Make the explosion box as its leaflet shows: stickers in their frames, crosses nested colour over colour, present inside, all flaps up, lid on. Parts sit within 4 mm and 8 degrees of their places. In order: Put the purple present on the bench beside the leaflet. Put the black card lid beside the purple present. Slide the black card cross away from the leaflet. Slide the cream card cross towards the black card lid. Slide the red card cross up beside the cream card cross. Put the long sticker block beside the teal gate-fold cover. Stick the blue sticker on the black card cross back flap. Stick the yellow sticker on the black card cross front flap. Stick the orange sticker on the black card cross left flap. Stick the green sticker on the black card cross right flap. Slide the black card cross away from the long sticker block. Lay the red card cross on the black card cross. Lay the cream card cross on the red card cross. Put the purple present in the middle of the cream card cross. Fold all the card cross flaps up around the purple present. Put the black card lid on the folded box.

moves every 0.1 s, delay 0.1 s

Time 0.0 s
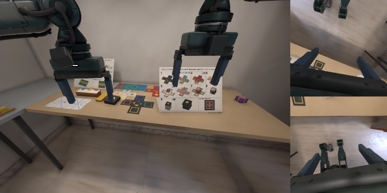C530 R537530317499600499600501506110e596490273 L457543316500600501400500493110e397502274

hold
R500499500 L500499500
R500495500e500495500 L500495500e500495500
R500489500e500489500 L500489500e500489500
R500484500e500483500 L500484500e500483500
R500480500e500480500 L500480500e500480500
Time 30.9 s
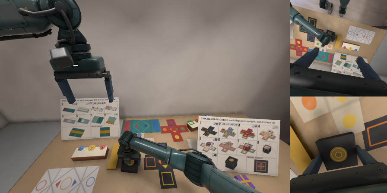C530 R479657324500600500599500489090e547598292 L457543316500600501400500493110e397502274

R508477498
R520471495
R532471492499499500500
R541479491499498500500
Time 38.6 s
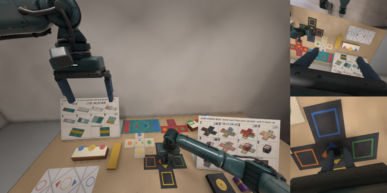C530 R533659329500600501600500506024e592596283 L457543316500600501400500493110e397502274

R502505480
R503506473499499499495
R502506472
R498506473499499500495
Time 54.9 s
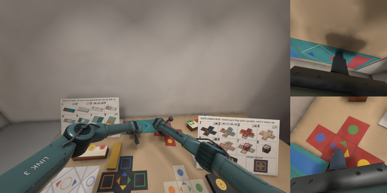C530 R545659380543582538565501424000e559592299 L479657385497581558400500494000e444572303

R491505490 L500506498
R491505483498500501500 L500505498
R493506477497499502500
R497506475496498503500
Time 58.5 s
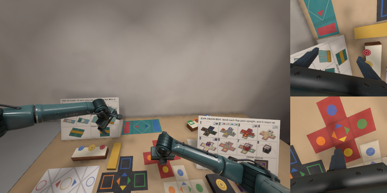C530 R522647322502599517600498500000e589598283 L443619364498593536462532413110e397546292

R488487478493485498500 L479486492496483494500
R488487478494484499500 L479486491496483494500
R488487479494484500500 L479486491496483494500
R488488479494485500500 L479486491496483495500
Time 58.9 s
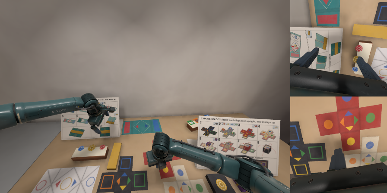C530 R516641312500600507597498524000e587597286 L433613360498596530490529405110e391543287

R489489480494486500500 L479486491496482495500
R493493487496491500500 L479486491496482495500
L479486492496482496500
R500500500 L479486492496482496500
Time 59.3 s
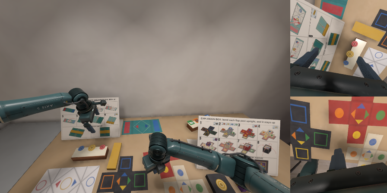C530 R512637305500600501592500540000e584596288 L424607356499597524518523405110e385541281

L479486491496483496500
L479486491496482497500e493491490
L479486492495482497500
L479485492495482497500
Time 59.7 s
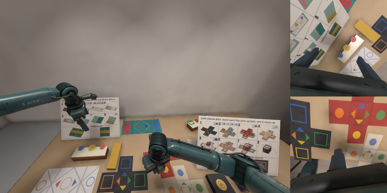C530 R512637306500600501592500540000e584596289 L415600352498598517545516412110e382538277

L479486491496482497500
L478486491496482498500
L479486491496482498500
L479485492496482498500
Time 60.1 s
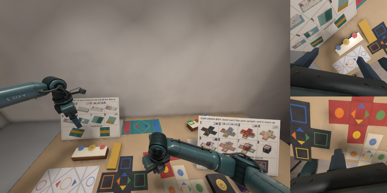C530 R512637306500600501592500540000e584596289 L405594348499599511568508427110e379536273

L479485491496482499500
L479486491496482499500
L479486492496482499500
L479486492496482499500
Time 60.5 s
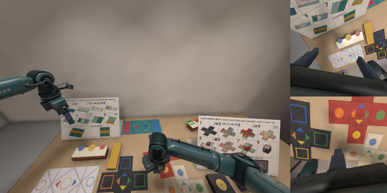C530 R512637306500600501592500540000e584596289 L396587344499600505586503449110e377535269

L481486492496483500500
L488492495497489500500
L496498498
hold
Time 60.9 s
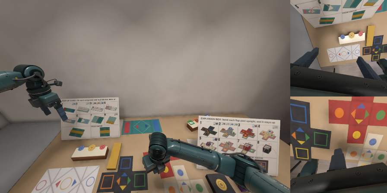C530 R512637306500600501592500540000e584596289 L390583341500600500595500468110e376533268

L500500500
hold
B500497500
B499493500
B498488500
B497483500
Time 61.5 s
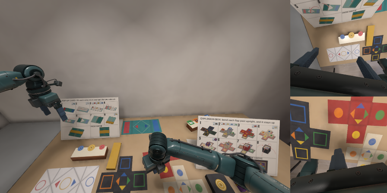C530 R513637306500600500592500540000e584596288 L390583341500600500595500467110e377533267

B496478500
B495474500
B494471500
B494468500
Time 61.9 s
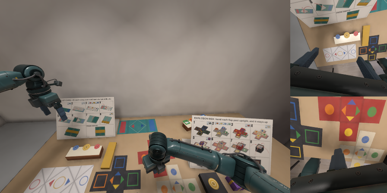C530 R512637306500600500592500540000e584596288 L390583341500600500595500467110e377533267

B494466501
B494465501
B494464500
B494464500
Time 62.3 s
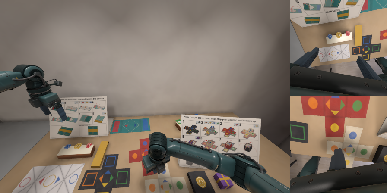C530 R512637306500600500592500540000e584596288 L390583341500600500595500467110e376533267

B493465500
B493466500
B494468500
B495471500
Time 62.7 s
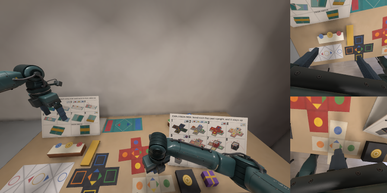C530 R512637306500600501592500540000e584596289 L390583341500600500595500467110e376533268

B496474500
B496477500
B497482500
B498487500
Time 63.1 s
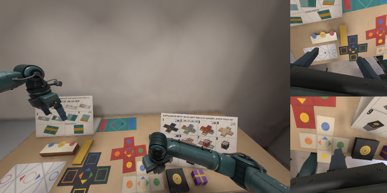C530 R512637306500600500592500540000e584596288 L390583341500600500595500467110e376533268

B498492500
B499496500
B502497492
B506495480
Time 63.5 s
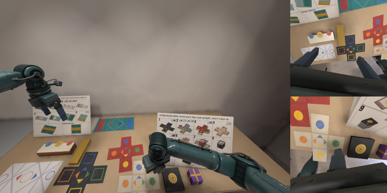C530 R512637306499600501592500540000e584596289 L390582341500600500595500467110e376533268

B508493473
B507495480
hold
B500499499
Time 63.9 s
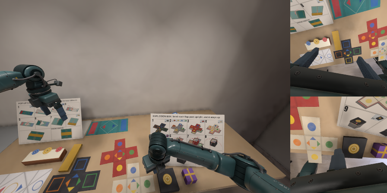C530 R512637305499600500592500540000e583596288 L389582341499600500594500467110e376533267

B500499498
B501499496
B502499494
B502498492
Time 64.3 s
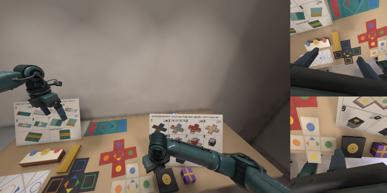C530 R512637306499600501592500540000e584596289 L389582341500600500595500467110e376533268

B502498491
B503497490
B504497489
B504497488
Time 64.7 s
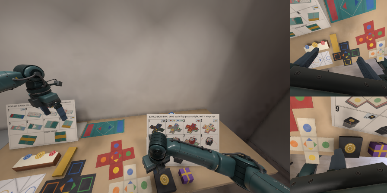C530 R512637306500600501592500540000e584596289 L390582341500600500595500467110e376533268

B504497487
B504496486
B504496485
B505496484
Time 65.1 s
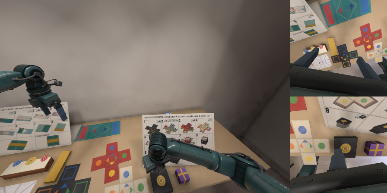C530 R512637306500600501592500540000e584596289 L390583341500600500595500467110e377533268

B505496483
B505496483
B505496483
B505495483
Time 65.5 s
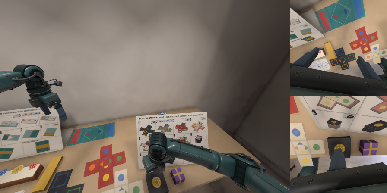C530 R512637306500600500592500540000e584596288 L390583341500600500595500467110e376533267

B505495483
B505496483
B505496483
B505496483
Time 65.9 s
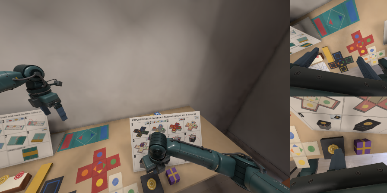C530 R512637306499600500592500540000e584596288 L390582341500600500595500467110e376533268

B505496483
B505496484
B504496485
B504496486
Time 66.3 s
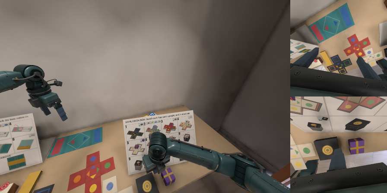C530 R512637306500600500592500540000e584596288 L390583341500600500595500467110e376533268

B504497487
B504497488
B503497489
B503497491
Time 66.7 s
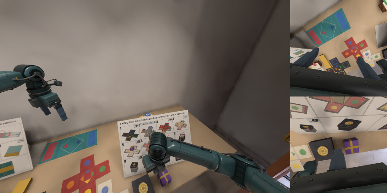C530 R512637306500600500592500540000e584596288 L390583341500600500595500467110e376533268

B502498492
B502499493
B502499494
B501499496
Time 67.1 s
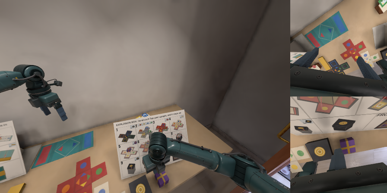C530 R512637306500600500592500540000e584596288 L390583341500600500595500467110e376533268

B501499497
hold
hold
hold
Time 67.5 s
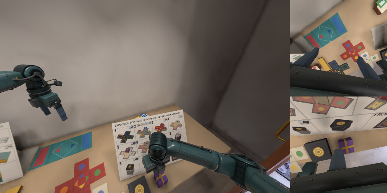C530 R512637306500600501592500540000e584596289 L390582341500600500595500467110e376533268

hold
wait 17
B500498500
B500492500
B500483500
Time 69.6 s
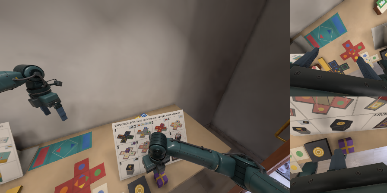C530 R513637306500600501592500540000e584596289 L390583341500600500595500467110e377533268

B499477500
B499475500
B499477500
B500483500
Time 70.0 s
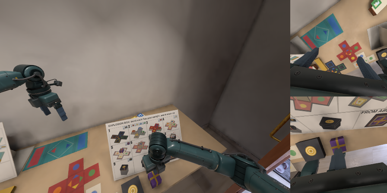C530 R512637306500600501592500540000e584596289 L389582341500600500595500467110e376533268

hold
B500499499
B500501496
B501500493
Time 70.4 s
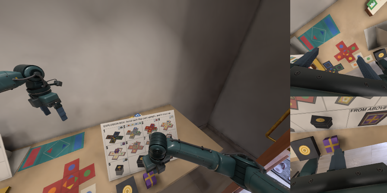C530 R512637306499600500592500540000e584596288 L390583341500600500595500467110e376533267

B502500490
B502499488
B502499486
B502499485
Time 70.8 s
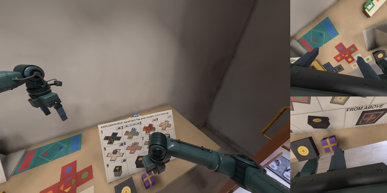C530 R512637306500600500592500540000e584596288 L390583341500600500595500467110e376533267

B502499484
B502499484
B503499485
B502499486
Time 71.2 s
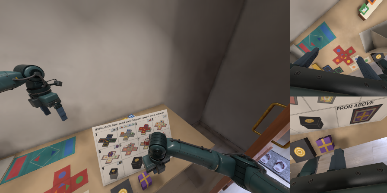C530 R512637306500600500592500540000e584596288 L390583341500600500595500467110e376533268

B502499488
B501499490
B501500493
B501500496
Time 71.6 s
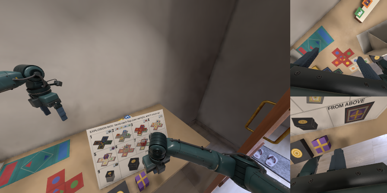C530 R512637306500600501592500540000e584596289 L390583341500600500595500467110e376533268

hold
hold
hold
hold
hold
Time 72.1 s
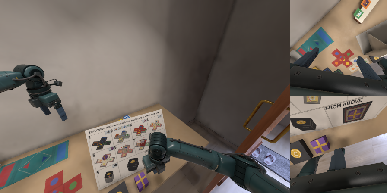C530 R512637306500600501592500540000e584596289 L390583341500600500595500467110e376533268

hold
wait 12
R516507513504500502500
R531514527508500504500
R538516532510500504500
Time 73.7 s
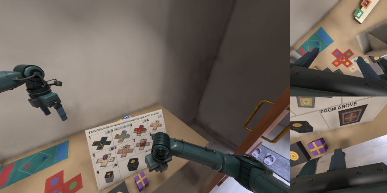C530 R517639310498600505592500540000e587596287 L390583341500600500595500467110e377533268

R537515532510500504500
R536517531510499505500
R533519530509499504500
R521523523506500503500
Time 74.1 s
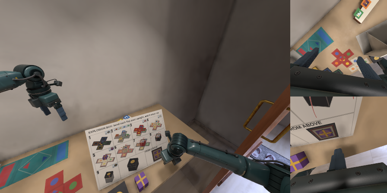C530 R533647323491598519591500540000e603591279 L390583341500600500595500467110e376533268

R506525516503500501500
R497519513501499500500
R493511514500497500500
R491505514500495500500
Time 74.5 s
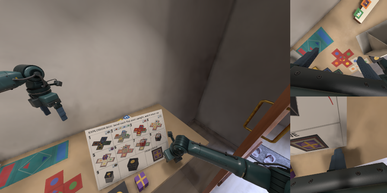C530 R536656331489597523591500542000e604592277 L390583341500600500595500467110e376533268

R491502514500495500500
R491500514500495500500
R491500514500495500500
R491500514501495500500
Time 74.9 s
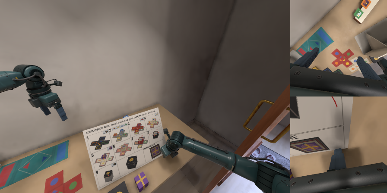C530 R532656337488597522587500549000e599593281 L390583341500600500595500467110e376533268

R491500514501495500500
R491499514500495500500
R491499514500495500500
R491500515500495500500
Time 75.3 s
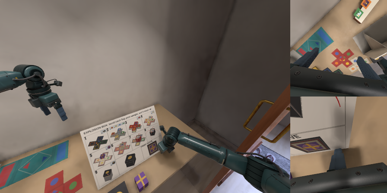C530 R528656343486597521583500555000e594593285 L390583341500600500595500467110e376533268

R491500513500495500500
R495500508
R500498500
R506492484e515495494
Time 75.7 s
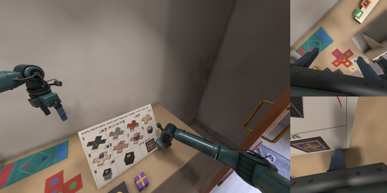C530 R525656348485597520580500560000e590592289 L390583341500600500595500467110e376533267

R512484468499501500500
R513481460497503499500
R512480459496505498500
R511480459494507497500
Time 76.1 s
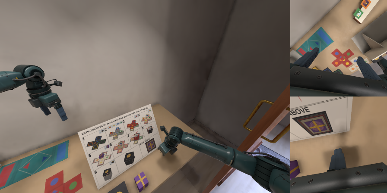C530 R530649334486597519582500557000e598590284 L390583341500600500595500467110e376533268

R510481458491508496500
R510481458491509496500
R510480458491510495500
R510480457491510494500
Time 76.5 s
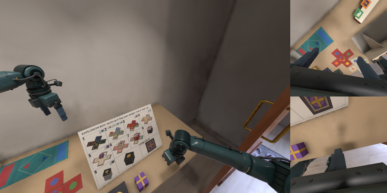C530 R534641316493599509588502547000e605588280 L390583341500600500595500467110e376533268

R509481460492509495500
R506488476495506497500e504496500
R502496492
hold
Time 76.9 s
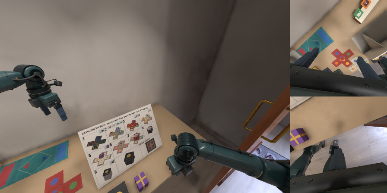C530 R537634303500600501593500537000e608587278 L390582341500600500595500467110e376533268

hold
hold
B498495500
B495486500
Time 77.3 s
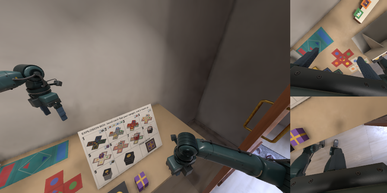C530 R537634302500600500593500537000e607587279 L390582341500600500595500467110e376533268

B492479500
R503500500500500500500 B491477500
R501500500 B492479500
B495486500
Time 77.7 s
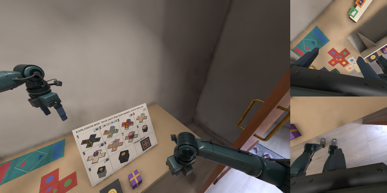C530 R537634303500600500593500537000e606587279 L389582341500600500595500467110e375533268

B498495498
B501499491
B503499480
B504497467
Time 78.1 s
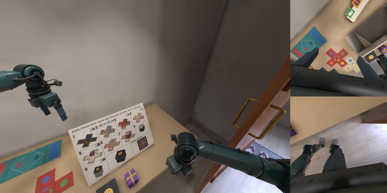C530 R537634303500600500593500537000e607587279 L390583341500600500595500467110e377533267

B505494455
B507493446
B508492438
B508491431
